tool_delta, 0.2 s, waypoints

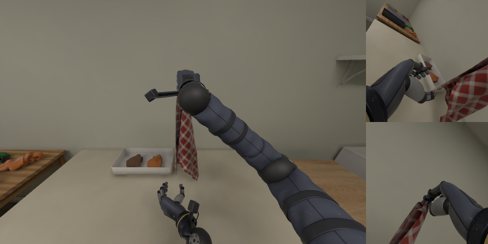R -4 93 495, -5 56 83, -3 -83 56, 0, tips 9 51 119, 23 49 123, 3 62 128, -13 50 122, -27 52 110. L -43 484 367, 8 21 98, 100 0 -8, 49, tips 15 -15 124, 21 -79 125, 4 -79 125, -13 -80 122, -27 -82 110. Base. Head 0 25. Camera 1510, 0 42 91, 100 0 0

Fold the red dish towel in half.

R500500500500500500500t510525485i496487493m502483492r500500500l500500500 L500499504500500500499t500499500i500500500m500500500r500501500l500501500 B500500500
